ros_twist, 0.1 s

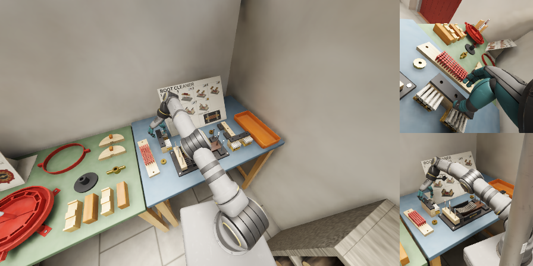R 562 245 102, -1 -1 -100, -21 98 -1, 44, tips 12 11 104, 19 68 105, 5 67 105. Base. Camera 18 141 658, 66 -16 -74, -23 -97 0

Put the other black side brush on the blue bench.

twist: {linear: {x: -0.162, y: -0.108, z: 0.078}, angular: {x: -0.05, y: 0.24, z: -0.05}}
gripper: {position: 0.044}
thumb: {thumb_x: 0.000, thumb_y: 0.000, thumb_z: 0.000}
index: {index_x: 0.000, index_y: 0.000, index_z: 0.000}
middle: {middle_x: 0.000, middle_y: 0.000, middle_z: 0.000}
cmd_vel: {linear: {x: 0.000, y: 0.000}, angular: {z: 0.00}}
